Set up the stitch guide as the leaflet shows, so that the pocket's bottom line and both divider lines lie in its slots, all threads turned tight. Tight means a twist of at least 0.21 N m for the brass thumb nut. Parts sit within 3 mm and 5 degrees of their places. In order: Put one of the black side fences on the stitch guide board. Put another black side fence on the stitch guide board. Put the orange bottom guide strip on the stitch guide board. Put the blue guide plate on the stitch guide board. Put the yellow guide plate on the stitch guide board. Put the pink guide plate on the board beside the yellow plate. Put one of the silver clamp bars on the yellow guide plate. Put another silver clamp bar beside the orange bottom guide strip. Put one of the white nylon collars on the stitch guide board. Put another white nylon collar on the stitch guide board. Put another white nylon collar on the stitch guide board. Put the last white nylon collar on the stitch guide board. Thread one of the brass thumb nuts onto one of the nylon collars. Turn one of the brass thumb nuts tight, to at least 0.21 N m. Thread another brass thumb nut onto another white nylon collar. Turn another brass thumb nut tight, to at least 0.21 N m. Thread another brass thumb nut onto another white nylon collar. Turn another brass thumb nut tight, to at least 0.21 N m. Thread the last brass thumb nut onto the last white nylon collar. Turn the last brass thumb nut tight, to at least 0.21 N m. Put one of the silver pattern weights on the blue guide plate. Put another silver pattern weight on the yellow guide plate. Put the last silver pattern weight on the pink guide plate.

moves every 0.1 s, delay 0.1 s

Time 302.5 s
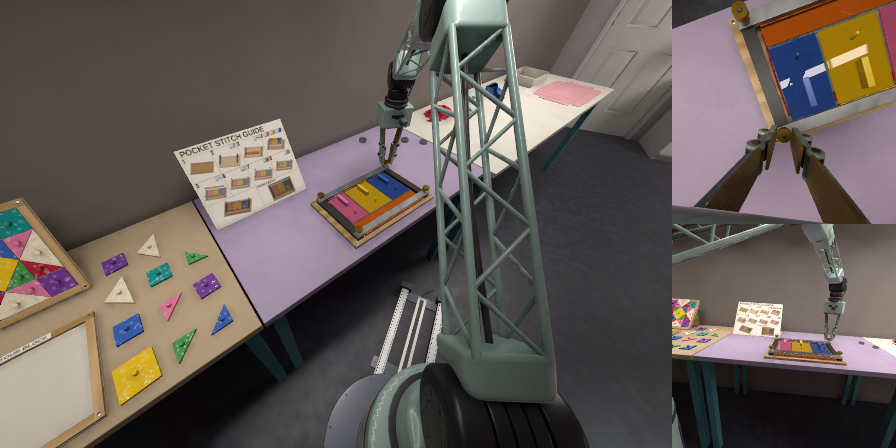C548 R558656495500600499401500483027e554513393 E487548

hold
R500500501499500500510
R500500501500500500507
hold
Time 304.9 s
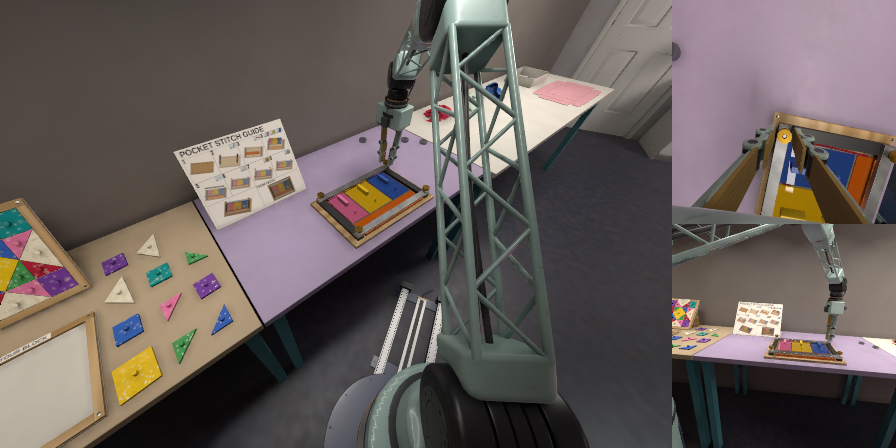C548 R558657495500600500572500431034e554513393 E487548

R500501501500458500500
R500500500500459500500
R500499500500459500500
R500500500500459500500
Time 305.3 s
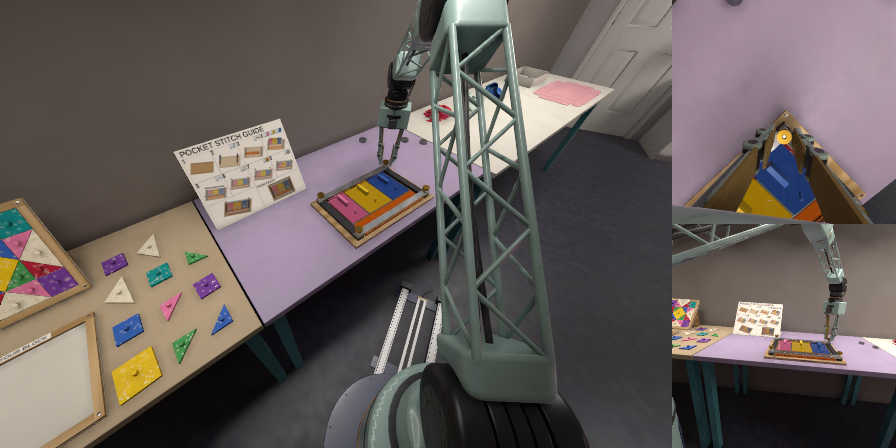C548 R558657495500600500599500485034e554513393 E487548

R500501500500458500500
R500500500500458500500
R500499500500458500500
R500500500500459500500
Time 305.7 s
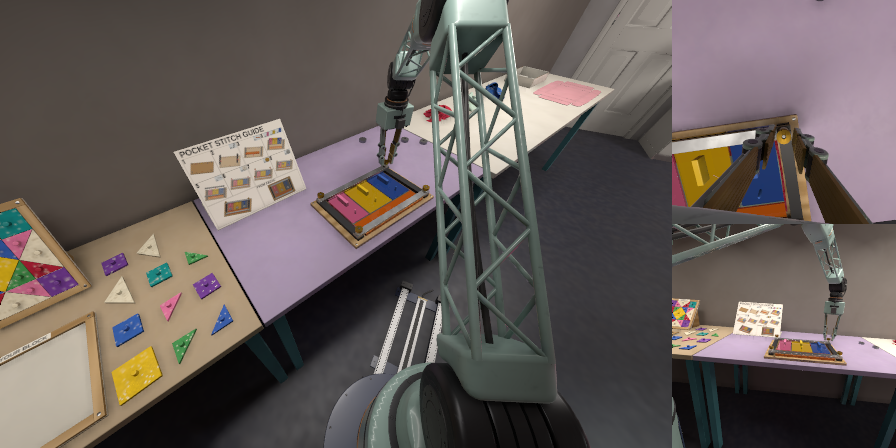C548 R558657495500600500590500544034e554513393 E487548

R500500500500459500500
R500500500500458500500
R500500500500458500500
R500500500500459500500
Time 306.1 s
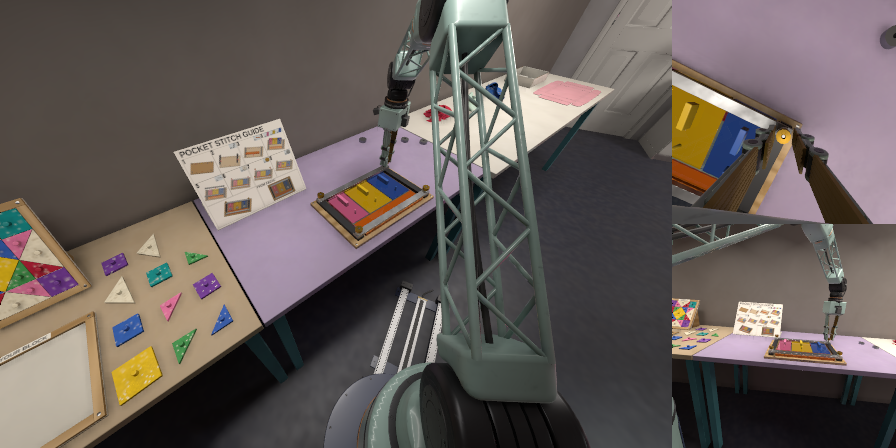C548 R558657495500600500548500588034e554513393 E487548

R500500500500458500500
R500500500500458500500
R500500500500459500500
R500500500500459500500
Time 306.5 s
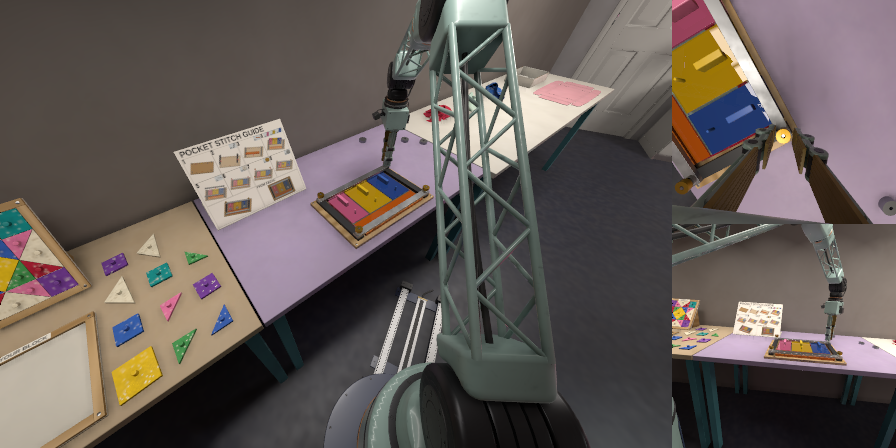C548 R558657495500600500489500599034e554513393 E487548

R500500500500468500485
R500500500500484500500
R500500500500496500500
hold
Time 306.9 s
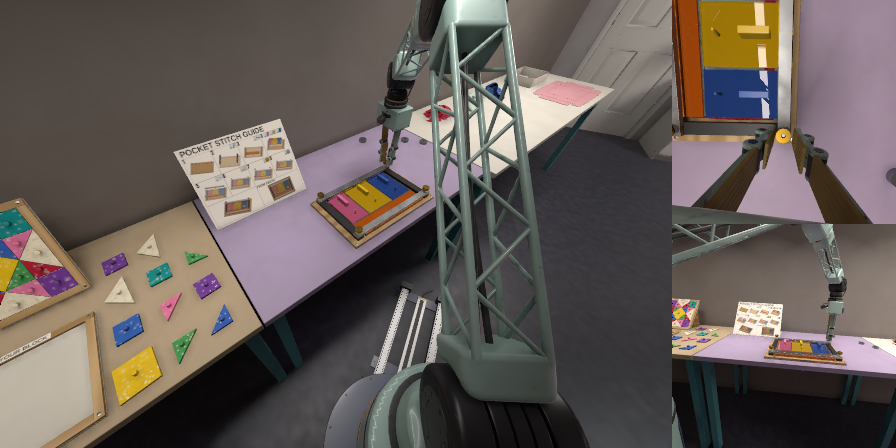C548 R558657495500600500447500585031e554513393 E487548

hold
hold
R500500501500509500500
R500500501500525500490
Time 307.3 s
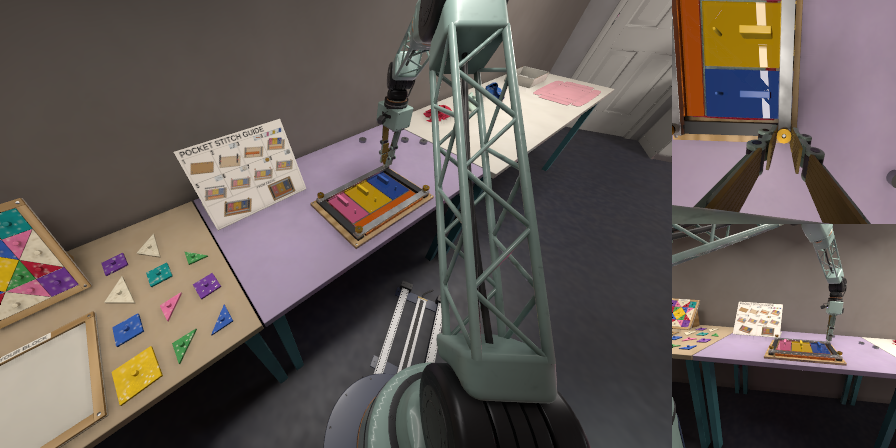C548 R558657495500600500448501585025e554513393 E487548

R500500501500538500500
R500500501500542500500
R500500501500542500500
R500500501500542500500
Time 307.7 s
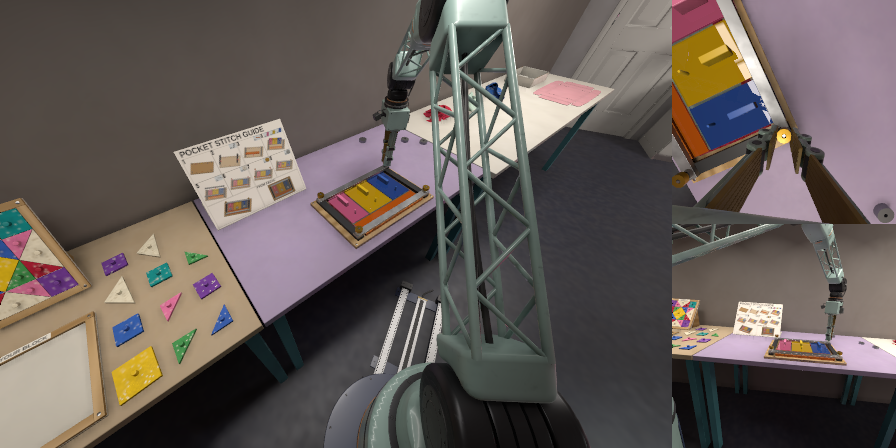C548 R558657495500600499497501600025e554513393 E487548

R500499501501542500500
R500499501500543500500
R500499501500542500500
R500499501500542500500
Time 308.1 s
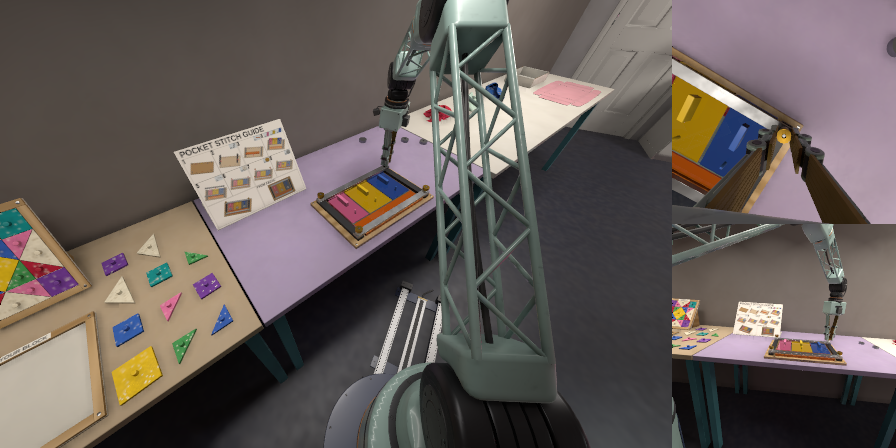C548 R558657494500600499555501584025e554513393 E487548

R500499501501542500500
R500499501500542499500
R500499501500542499500
R500499501500542500500
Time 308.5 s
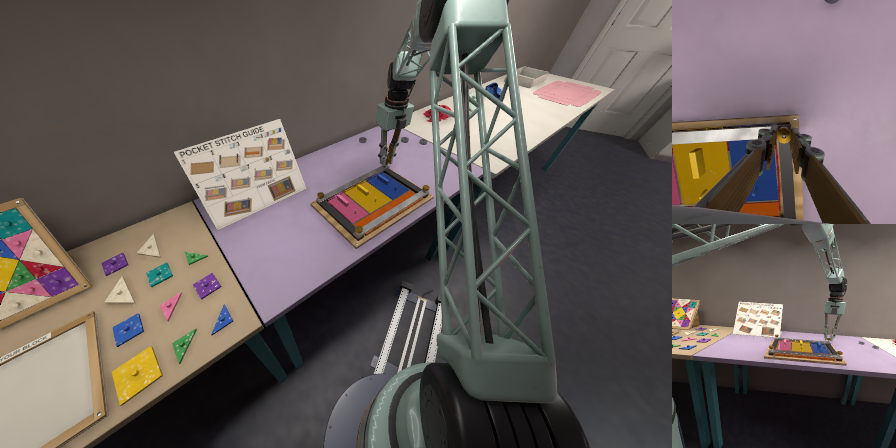C548 R558657494500600499593500538025e554513393 E487548

R500499501501542500500
R500499501501541499500
R500499501501541499500
R500499501501541500500
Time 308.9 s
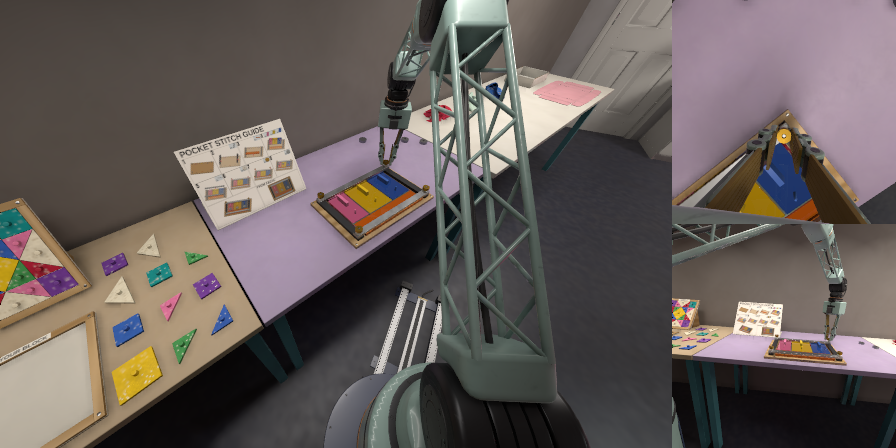C548 R558657494500600499598500479025e554513393 E487548

R500499501500542500500
R500499501500542500500
R500499501500542499500
R500499501500541499500
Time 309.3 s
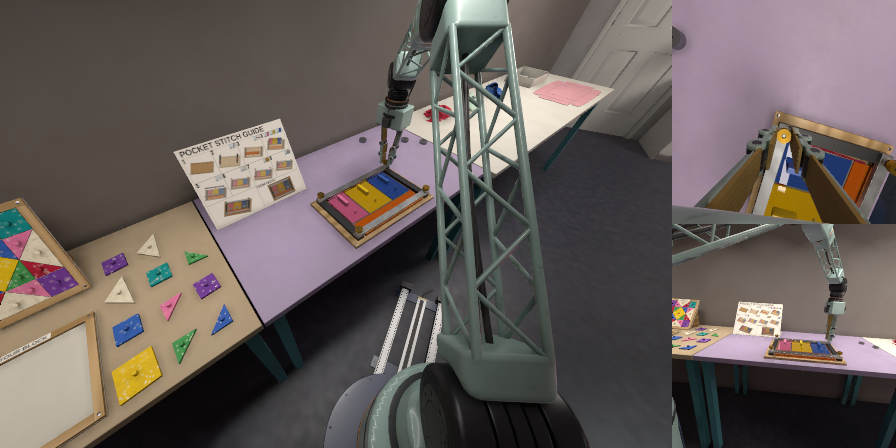C548 R558657494500600499568500427025e555513393 E487548

R500499501500541499500
R500499501501542500500
R500499501501542500500
R500499501500542500500
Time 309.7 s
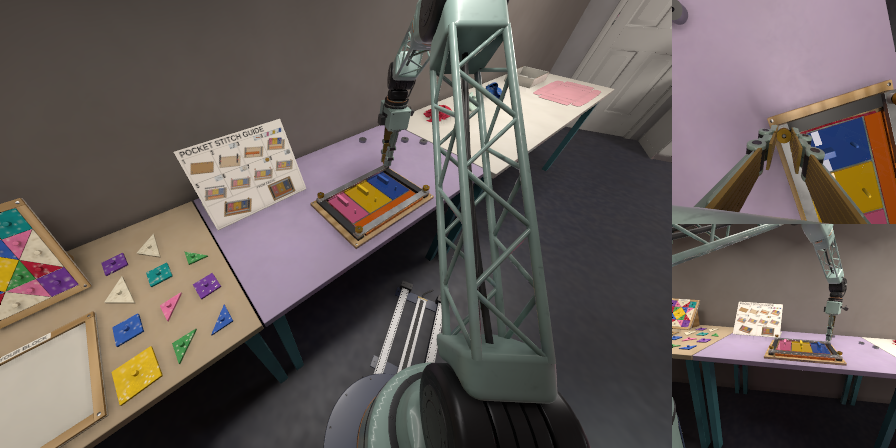C548 R558657494500600500514500401025e554513393 E487548

R500499501500541500500
R500499501500541499500
R500499501500541499500
R500499501501541500500
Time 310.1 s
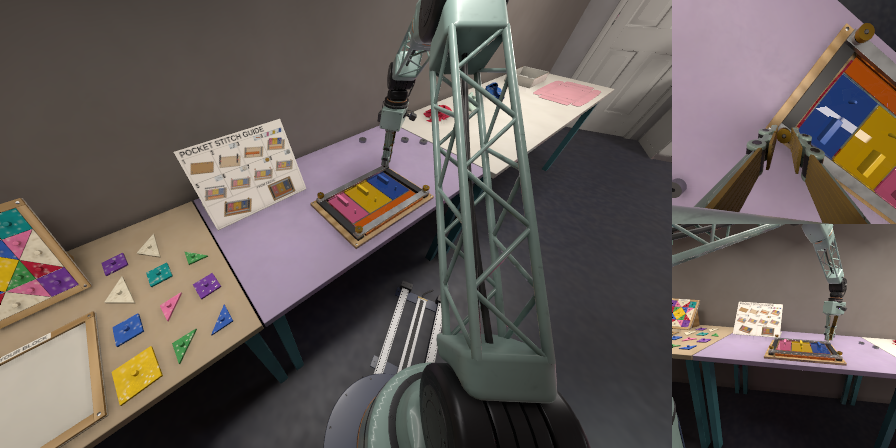C548 R558657494500600499456499410025e554513393 E487548

R500499501501541500500
R500499501501542500500
R500499501500542500500
R500499501500541500500
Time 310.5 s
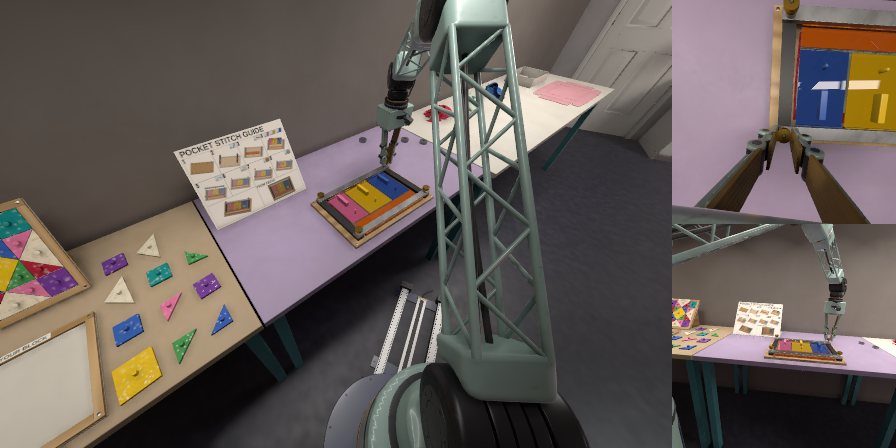C548 R558657494500600500412500452025e554513393 E487548

R500499501500529499500
R500499501501513499500
hold
hold
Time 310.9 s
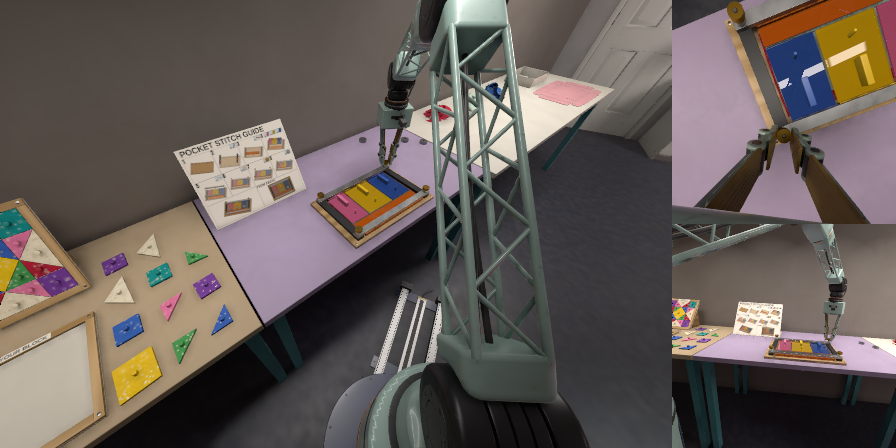C548 R558657495500600499401500484025e554513393 E487548

R500499501500500500510
R500499501500500500509
hold
hold
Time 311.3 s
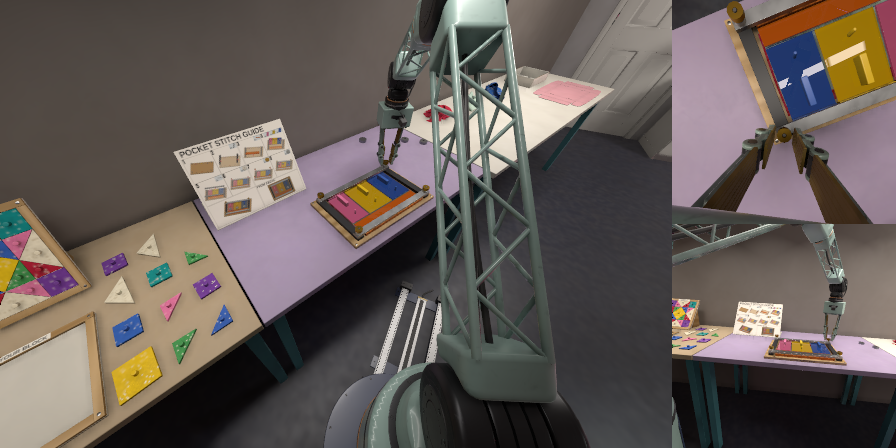C548 R558657495500600499401500484035e555513393 E487548

R500500500501497499500
R500500500501490500500
R500500500500481500500
R500501500500470500500
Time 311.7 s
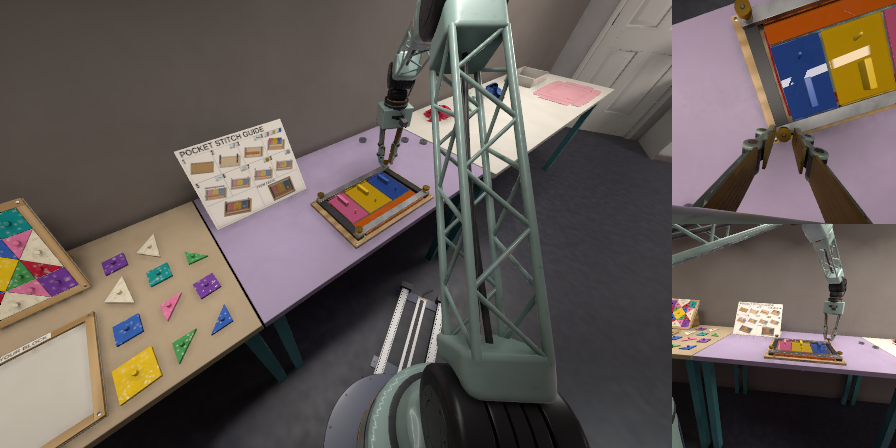C548 R558657495500600500403500475034e554513393 E487548

R499501500500462500500
R500500499500459500500
R500500500500458500500
R500500500500458500500
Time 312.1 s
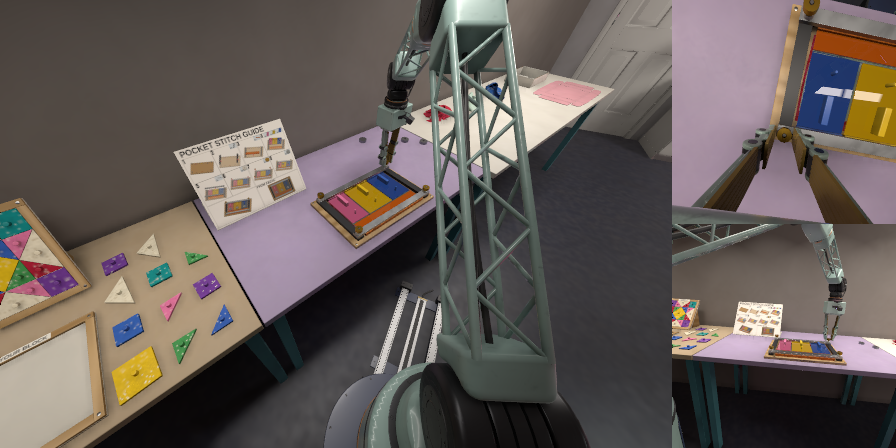C548 R558657495500600500431500428034e554513393 E487548

R500500500500459500500
R500500500499458500500
R500500500499458500500
R500500500500458500500
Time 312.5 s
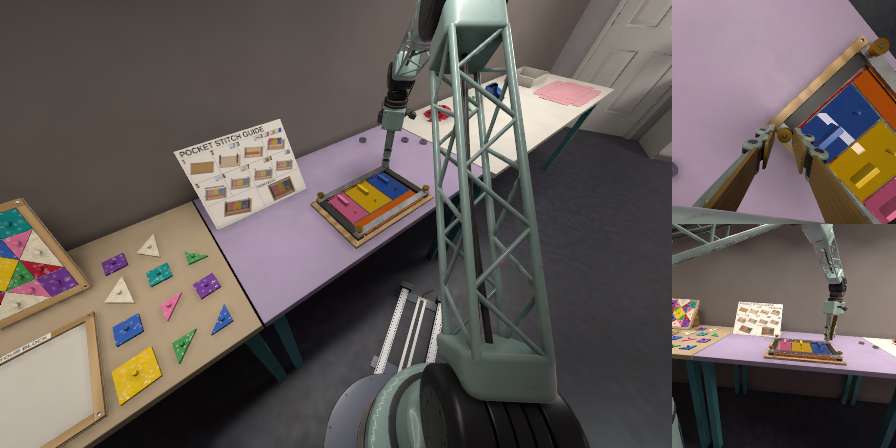C548 R558657495500600500485500401034e554513393 E487548

R500500500500459500500
R500500500500459500500
R500501500500458500500
R501500500500458500500
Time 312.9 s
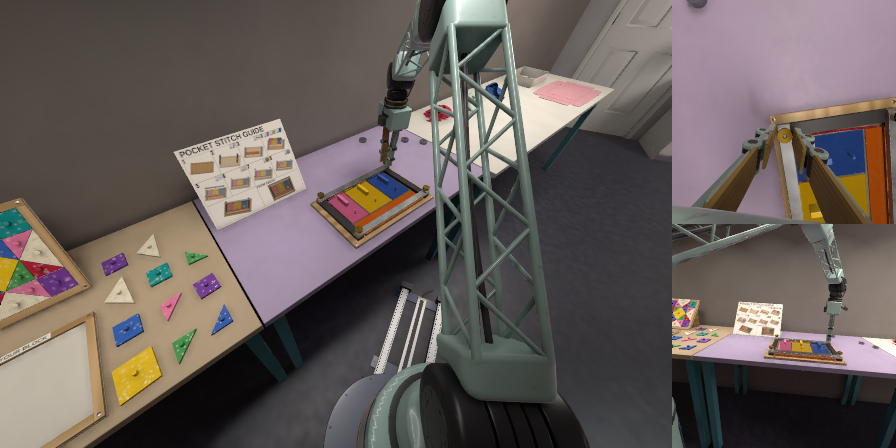C548 R558657495500600500544500410034e554513393 E487548

R500499500500459500500
R500500500500459500500
R500500500500458500500
R500500500499458500500
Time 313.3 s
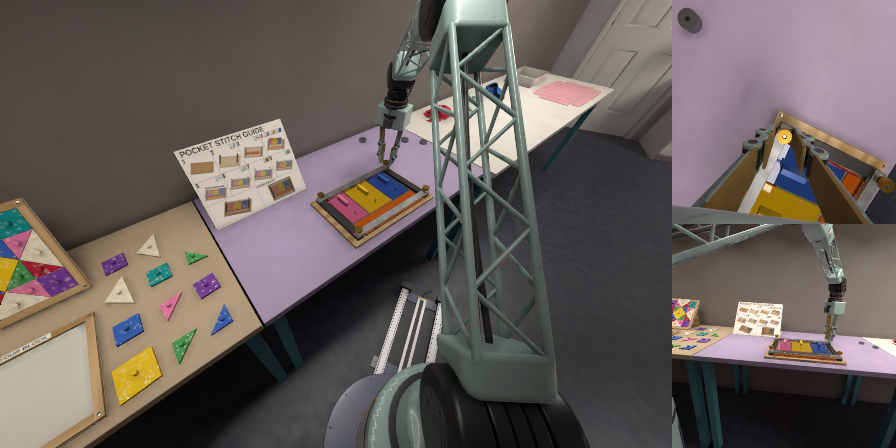C548 R558657495500600500588500452034e554513393 E487548

R500500500499459500500
R500500500500459500500
R500500500500458501500
R500500500500458501500
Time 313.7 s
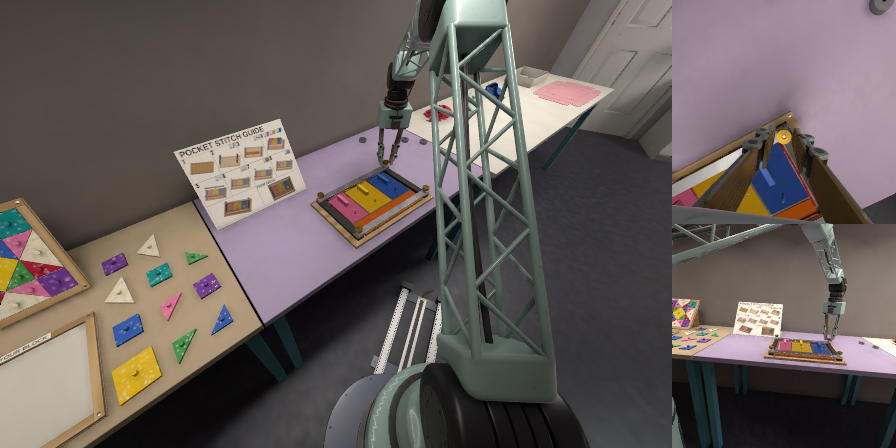C548 R558657495500600500599500511034e554513393 E487548

R500500500500459500500
R500500500500459500500
R500500500500458500500
R501500500500458500500
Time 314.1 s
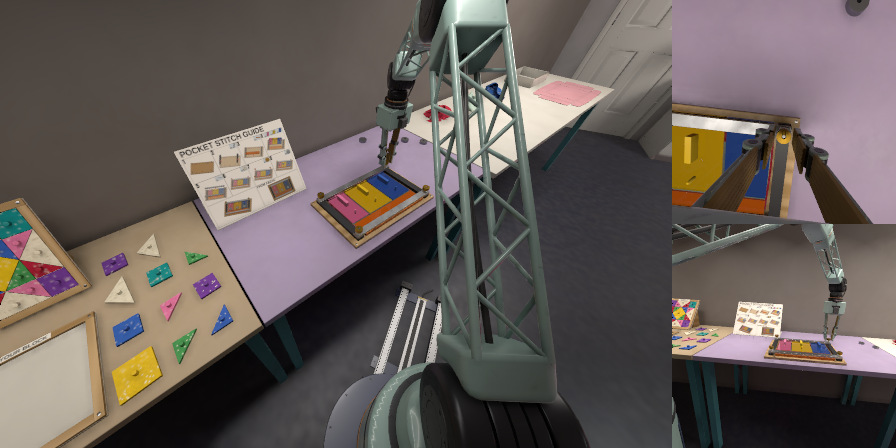C548 R558657495500600500575500566034e554513393 E487548

R500499500500458500500
R500500500500459500500
R500501500500459500500
R500500500500459500500
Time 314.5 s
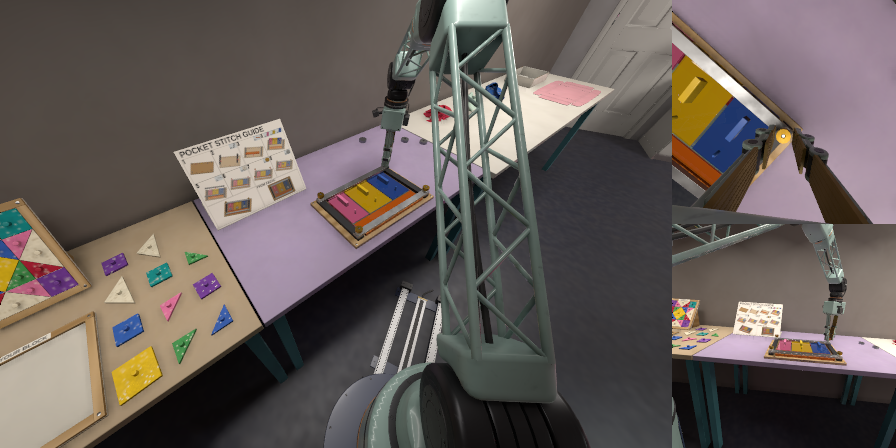C548 R558657495500600500523500597034e554513393 E487548

R500499500500458500500
R500500500500458500500
R500500500500458500500
R500500500500458500500
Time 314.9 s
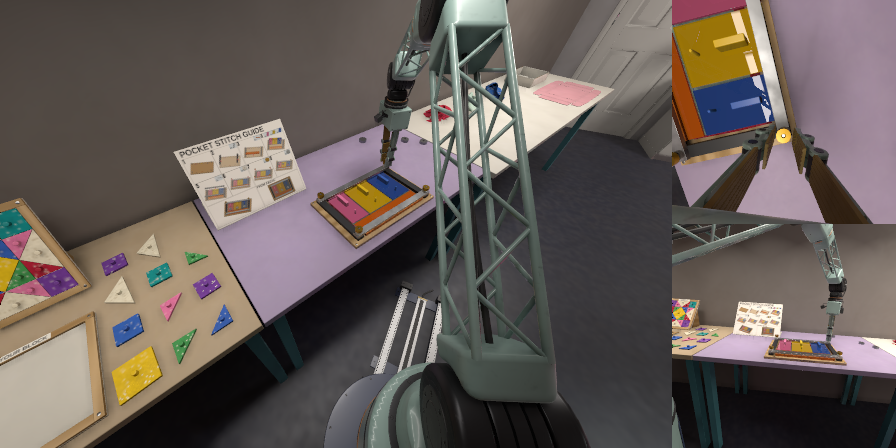C548 R558657495500600500463500593034e554513393 E487548

R500500500500459500500
R500500500500464500485
R500500500500478500500
hold
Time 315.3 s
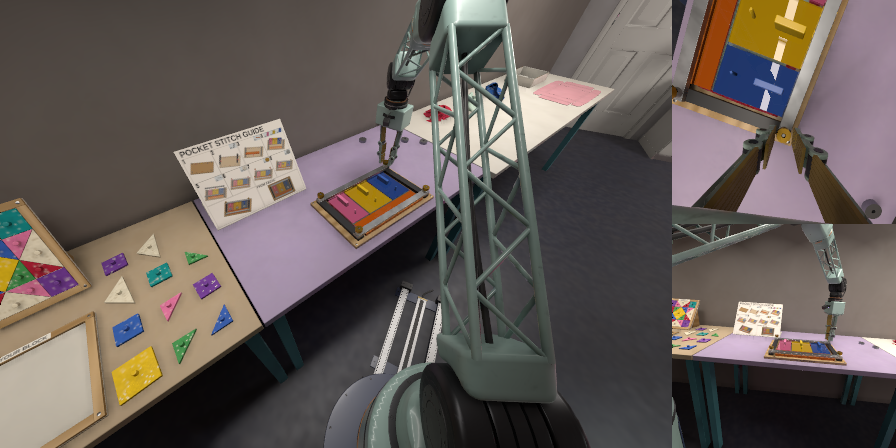C548 R558657495501600500420501560028e554513393 E487548

hold
R500500500500506500500
R500500500500521500500
R499500500500534500490
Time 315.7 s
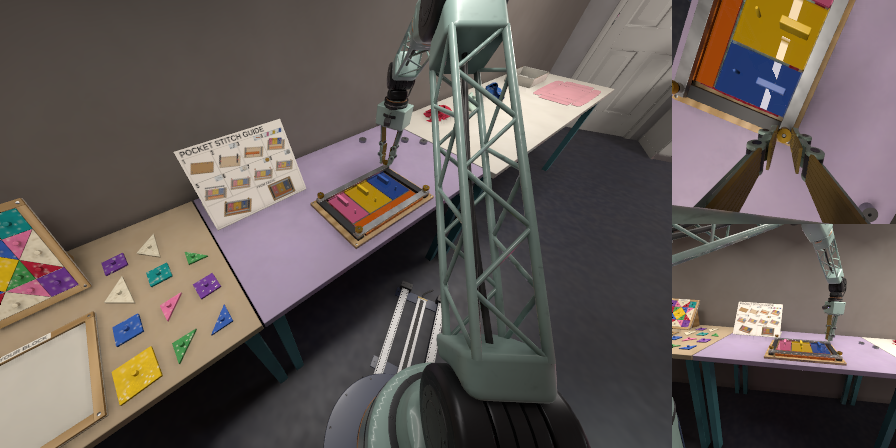C548 R558657495501600500422501563025e554513393 E487548

R499500500500540500500
R499500501500541500500
R500500501500542500500
R499500501500542500500
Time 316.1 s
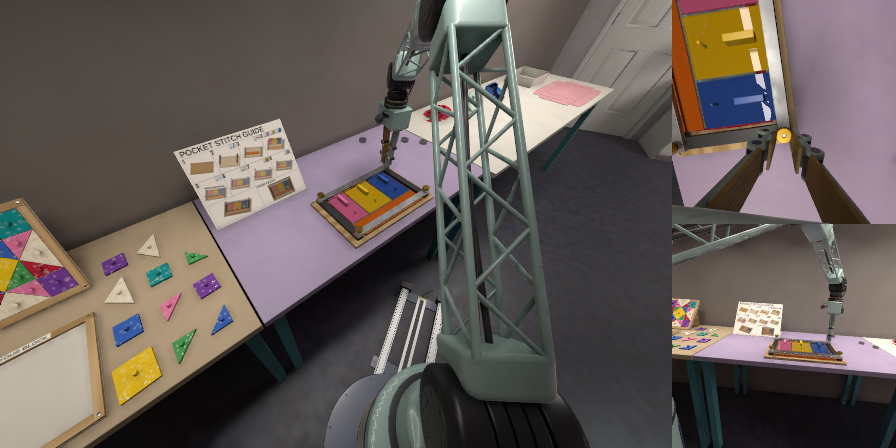C548 R558657495501600499469501595025e554513393 E487548

R499500501500541500500
R499500501501541500500
R499500501501541500500
R499500501500541500500
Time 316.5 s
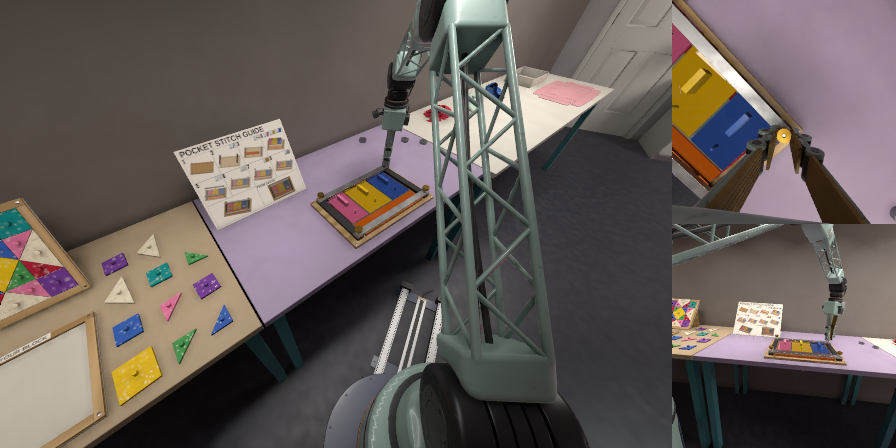C548 R558657494500600500529500596025e554513393 E487548

R499500501500542500500
R499500501501542500500
R499500502501541500500
R499500502500541500500
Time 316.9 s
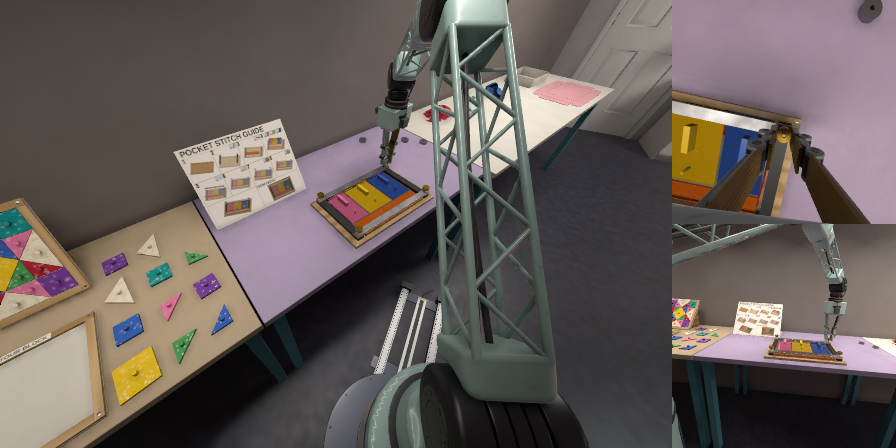C548 R558657494500600499578500562025e554513393 E487548

R499500502500541500500
R499500502501542500500
R499500502501542500500
R500500502501541499500
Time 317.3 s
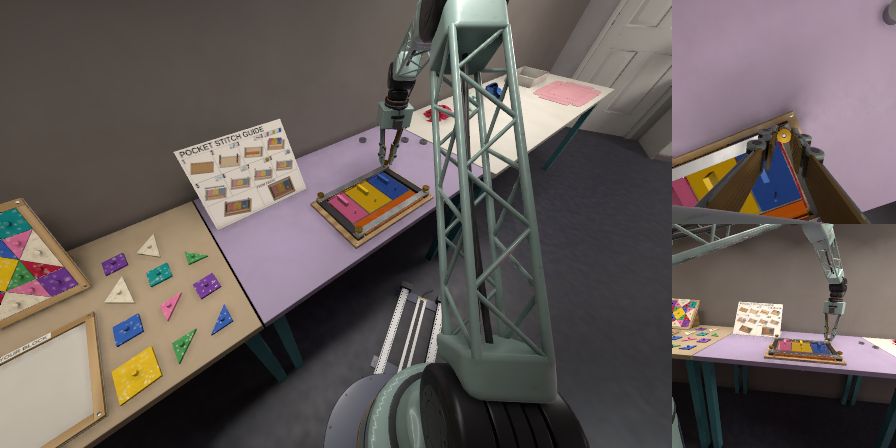C548 R558657494500600499600500507025e555513393 E487548

R500500502501541499500
R500500502501542499500
R500500502500542500500
R500500502500541500500
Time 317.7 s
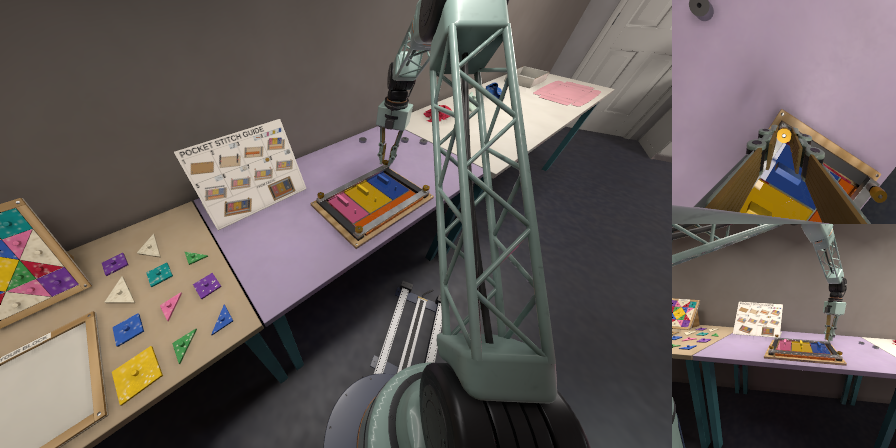C548 R558657494500600500586500449025e554513393 E487548

R500499502500541499500
R500499502501541499500
R500499502501541499500
R500499501500542500500
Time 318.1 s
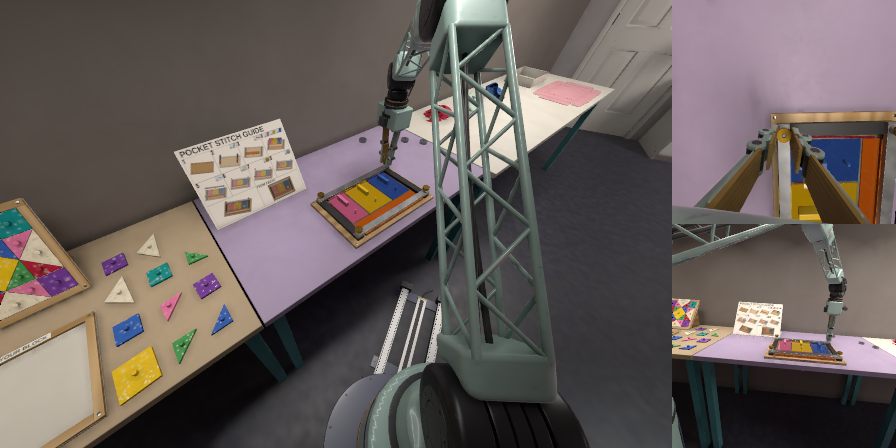C548 R558657494500600500542500409025e554513393 E487548

R500499501500542500500
R501499501500541500500
R501499501500541500500
R501499501500541499500
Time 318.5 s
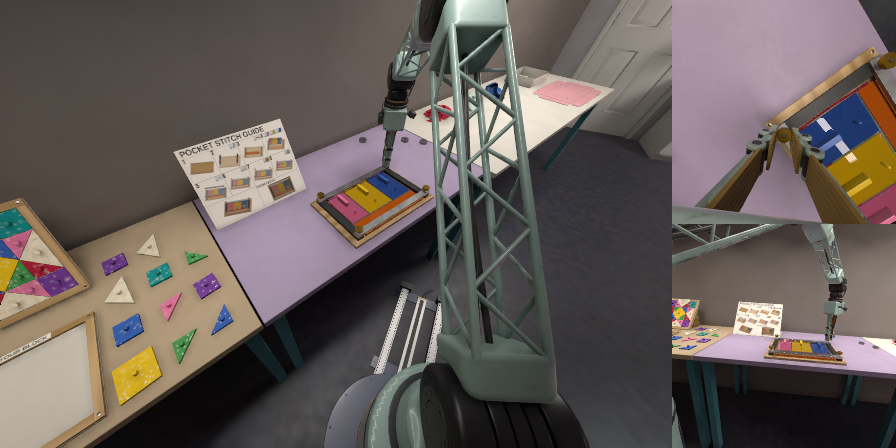C548 R558657494500600499483499402025e554513393 E487548

R500499501500541499500
R500499501500541500500
R500499501501541500500
R501499500501542500500
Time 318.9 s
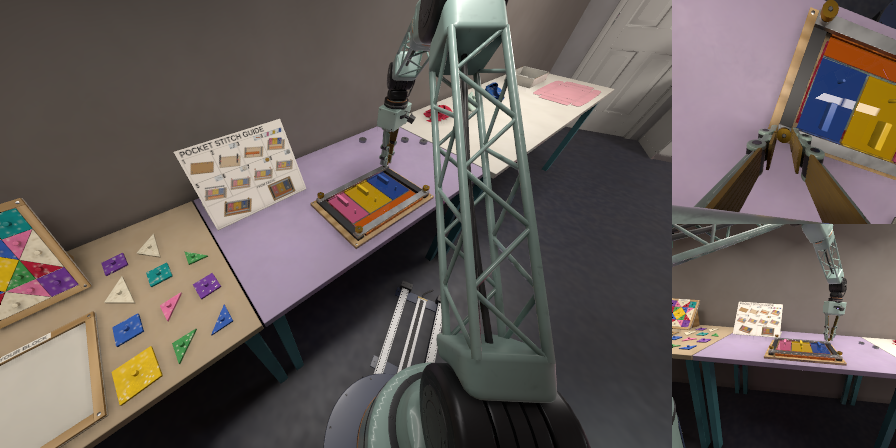C548 R558657495500600499430499429025e554513393 E487548

R500499500501542500500
R500499500500540499500
R500499500500527499500
hold
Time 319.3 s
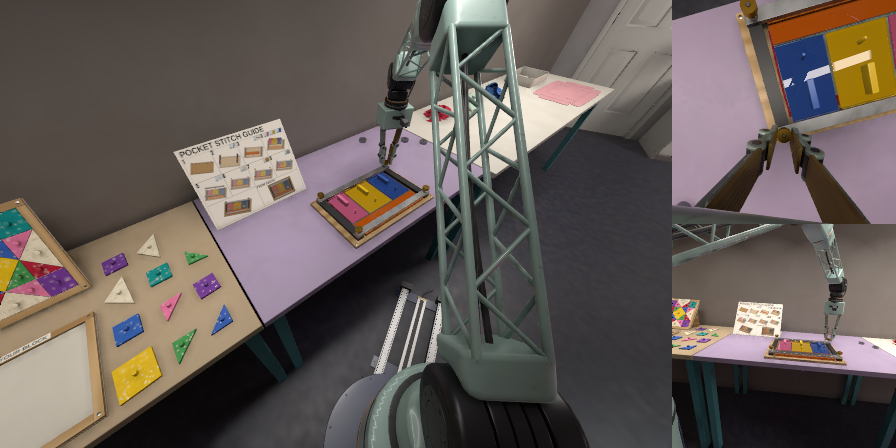C548 R558657495500600499402500479025e554513393 E487548

R500499500500502500500
hold
R500499500500500500510
R500499500500500500509
hold
